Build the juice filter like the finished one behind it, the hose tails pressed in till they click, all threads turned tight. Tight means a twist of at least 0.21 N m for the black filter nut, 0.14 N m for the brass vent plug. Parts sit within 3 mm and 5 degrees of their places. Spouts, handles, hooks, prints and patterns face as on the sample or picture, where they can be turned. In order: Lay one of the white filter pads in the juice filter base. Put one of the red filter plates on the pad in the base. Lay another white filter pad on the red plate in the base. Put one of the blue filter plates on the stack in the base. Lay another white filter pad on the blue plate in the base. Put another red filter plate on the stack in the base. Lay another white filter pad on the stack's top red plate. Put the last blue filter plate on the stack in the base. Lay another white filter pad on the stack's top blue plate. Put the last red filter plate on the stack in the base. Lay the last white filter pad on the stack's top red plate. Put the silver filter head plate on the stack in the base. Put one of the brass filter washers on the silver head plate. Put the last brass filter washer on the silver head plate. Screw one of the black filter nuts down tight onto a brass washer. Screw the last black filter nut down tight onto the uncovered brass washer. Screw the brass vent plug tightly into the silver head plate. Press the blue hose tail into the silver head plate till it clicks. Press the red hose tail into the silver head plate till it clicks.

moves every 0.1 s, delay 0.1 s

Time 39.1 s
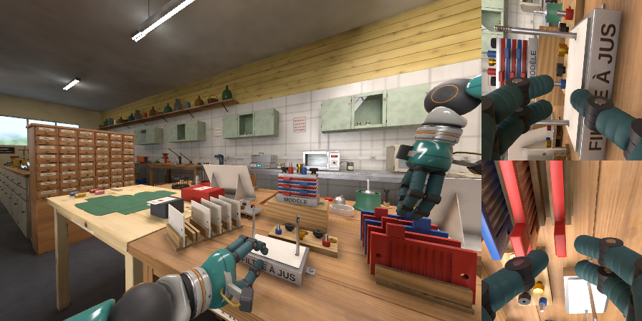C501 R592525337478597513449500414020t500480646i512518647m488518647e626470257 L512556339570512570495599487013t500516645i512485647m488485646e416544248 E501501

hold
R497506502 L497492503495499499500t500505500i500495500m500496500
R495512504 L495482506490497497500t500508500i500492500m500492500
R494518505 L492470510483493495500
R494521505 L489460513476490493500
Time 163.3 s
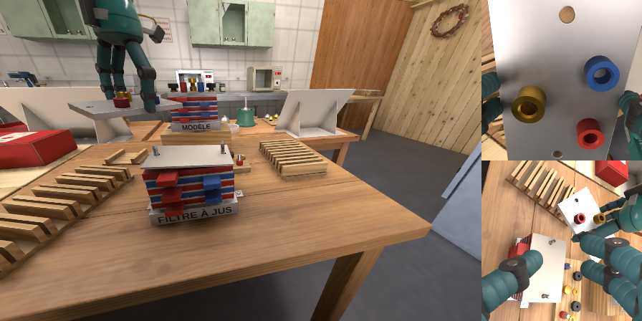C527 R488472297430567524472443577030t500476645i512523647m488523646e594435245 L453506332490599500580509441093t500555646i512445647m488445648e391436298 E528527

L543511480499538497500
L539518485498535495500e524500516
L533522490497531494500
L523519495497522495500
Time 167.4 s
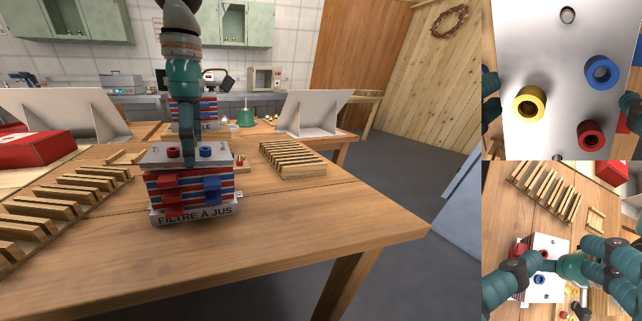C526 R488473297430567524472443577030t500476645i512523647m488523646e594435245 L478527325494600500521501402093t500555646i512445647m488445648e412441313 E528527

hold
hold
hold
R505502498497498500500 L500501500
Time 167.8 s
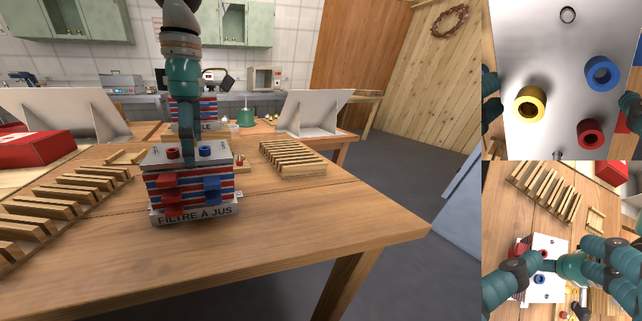C527 R488473297430567524472443577030t500476645i512523647m488523646e594435245 L478527325495600500521501402093t500555646i512445647m488445648e412441313 E528527

R511505496493496501500 L500504500501501499500t500468498i500528499m500524500
R520510492487493502500 Lt500489501i500509501m500508501
R528513489482490502500 L500500500500500500500t500501500i500499500m500499500
R535516485479488502500e512542501 Lt500502500i500498500m500498500
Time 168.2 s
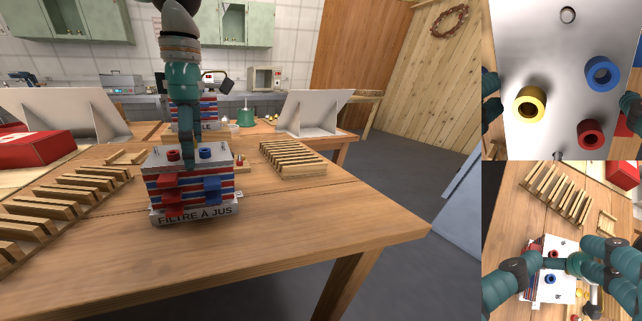C527 R492475295428568513468451581030t500476645i512523647m488523646e597441245 L478529325496600501520502402094t500556646i512445647m488445648e412442312 E528527

R540517481479487503500e512551500 Lt500503500i500497500m500497500
R543518478481488503500e512553496 L500496500t500503500i500496500m500496500
R544517476483490502500e511550491 L500492500t500508500i500493500m500492500
R545515474487493501500e512544485 L500489499t500506499i500496499m500495499
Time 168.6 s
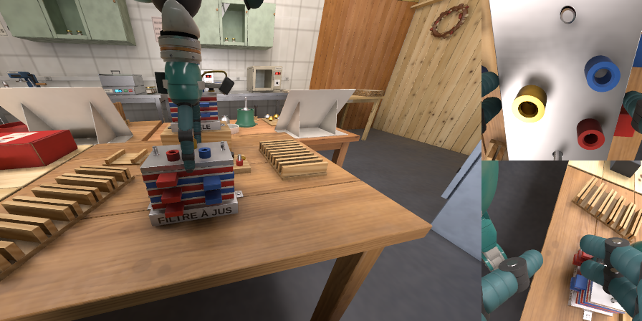C527 R509481287426564480455473585030t500476645i512523647m488523646e602461244 L478528325495600500521501402101t500560646i512441647m488441648e412442313 E528527

R545514474490495500500e517531478 L500488499t500503500m500499499
R545512473e521522472 L500486500m500501499
R545510471e523519467 L500484500t500499500
R544508470503501499500 L500484500
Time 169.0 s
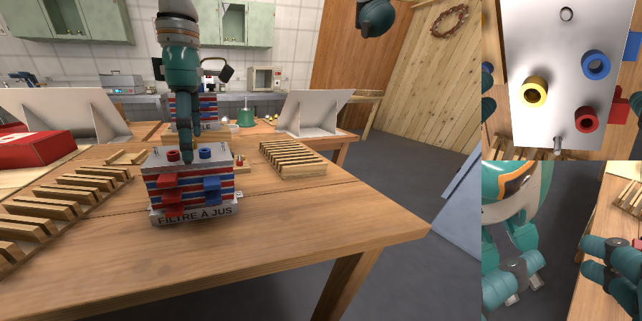C527 R528487276427559466448485584030t500476645i512523647m488523646e610476235 L478523325495600501521502402110t500565646i512438646m488437647e411440311 E528527

R544507470506503499500 L500487499
R542504470509505498500 L500492499
R539503471511506498500e519510446
R535502473513507497500e511522450
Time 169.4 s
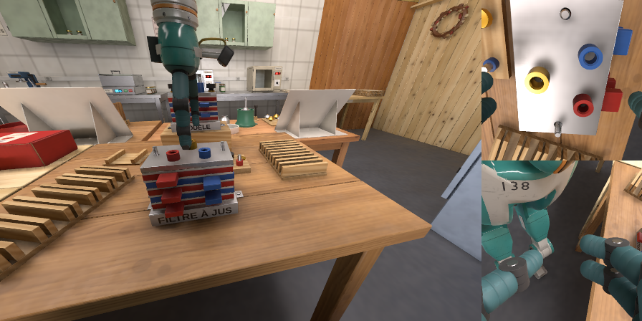C527 R547490263426562475452478585030t500476645i512523647m488523646e621479214 L478517325495600501521502402109t500564646i512437646m488437647e410438310 E528527

R532502475513507498500e504530456
R528500477513507498500e498533462
R525499479514507498500e493536468
R524498480515508498500e488539473
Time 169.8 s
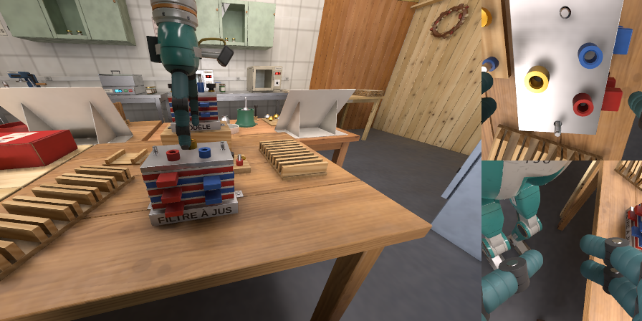C527 R561490253426567496461462584030t500476645i512523647m488523646e623490194 L478517325495600501521501402109t500564646i512437646m488437647e410438310 E528527

R524499480515508498500e483542480
R520499483512507498500e483535488
R513500489509505498500e486525496
R506500495e493513500 L500500501
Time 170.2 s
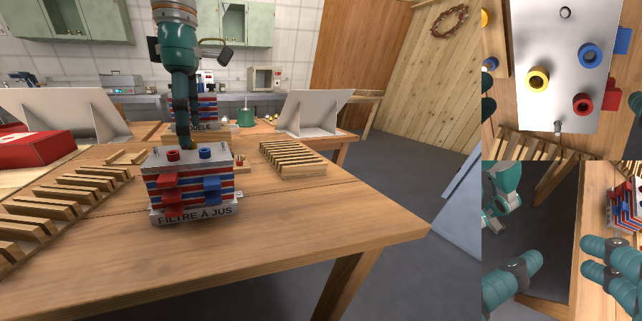C526 R571490245429568520470446579030t500476645i512523647m488523646e617507185 L478518325495600501521502402109t500564646i512437646m488437647e410438310 E528527

R502499499501501500500
hold
hold
hold
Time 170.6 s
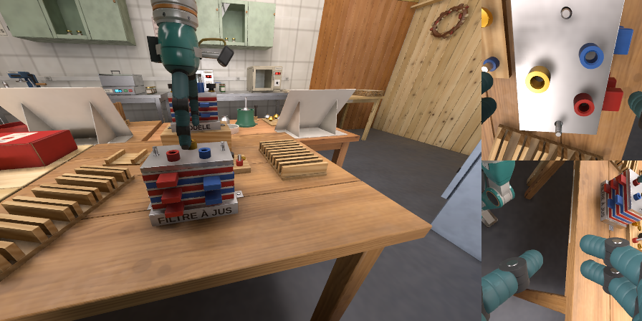C527 R573490244430567525472443577030t500476645i512523647m488523646e615510184 L478517325495600501521502402109t500564646i512437646m488437647e410438310 E528527

hold
Lt500501500i500499501m500499500
Lt500503500i500496501m500496500
Lt500507500i500493500m500492500
Lt500509500i500491500m500491500
Lt500508500i500493500m500493500
Lt500504500
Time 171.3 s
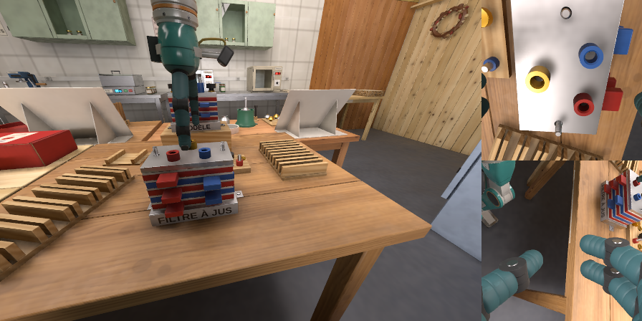C527 R573490244430567524472443577030t500476645i512523647m488523646e615510185 L478517325495600501521502402120t500569646i512432647m488431647e410438310 E528527

hold
hold
hold
L500497501500499500500t500491500i500508500m500509500
L500495502500498500500t500488500i500512500m500512500
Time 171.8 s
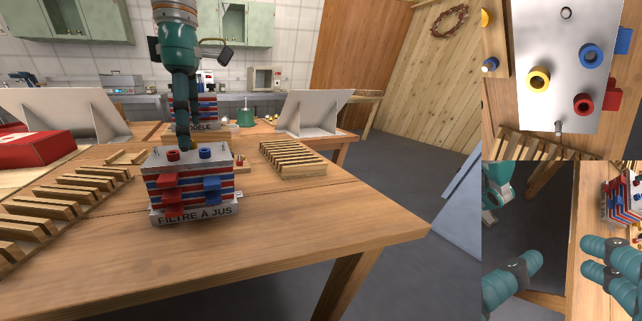C527 R573490244430567524472443577030t500476645i512523647m488523646e615510185 L478517325495600501521502402126t500575646i512426647m488426647e410438310 E528527

L500494503500497499500t500489500i500511500m500511500
L500494504500497499500t500492499i500510499m500510499
L501495506500497500500t500493500i500510500m500511500
L501497509500496500500t500494500i500511500m500511500
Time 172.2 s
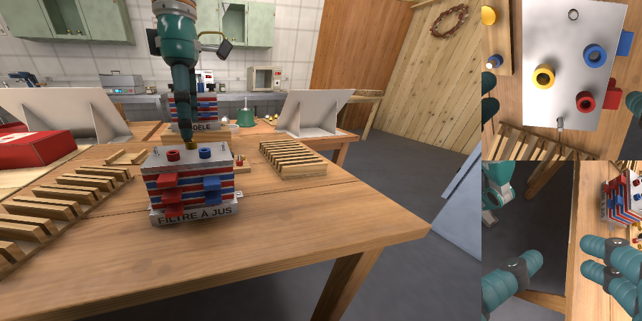C527 R573490244430567524472443577030t500476645i512523647m488523646e615510185 L478515327496600500525501403101t500561646i512442647m488442647e409437310 E528527

L501499514500495500500t500494500i500511500m500512500
L501500516500495500500t500493500i500511498m500511497
L501501517500495499500t500493500i500511493m500511492
L501502517500495499500t500492499i500512487m500513485
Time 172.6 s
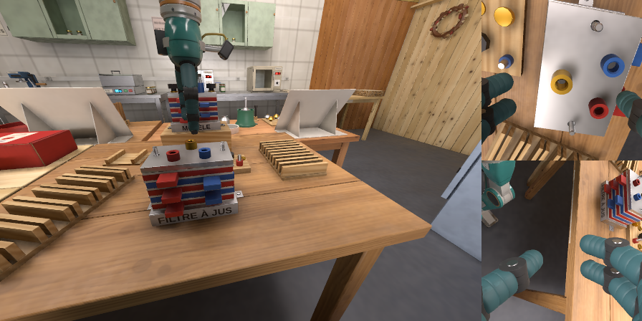C527 R573490244430567524472443577030t500476645i512523647m488523646e615510185 L479514333496600500532501405079t500553646i512455646m488457645e411437311 E528527

L501505518500494500500t500492497i500512486m500512487
L502508519500494500500t500491494i500511491m500511492
L502510519501494499500t500491491i500510496m500509497
L501510519501494499500t500487487i500503499m500504499
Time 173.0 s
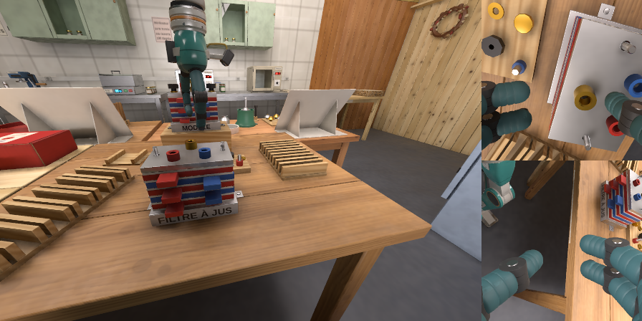C527 R573490244430567524472443577030t500476645i512523647m488523646e615510185 L479517340496600499539501408056t500544643i512469632m488470632e413439312 E528527

L501510518500493499500t500489489i500504499m500504499e508503504
L501511518500493500500t500492494m500502500
L501512518501494500500t500494498
L501513518501494500500t500495500
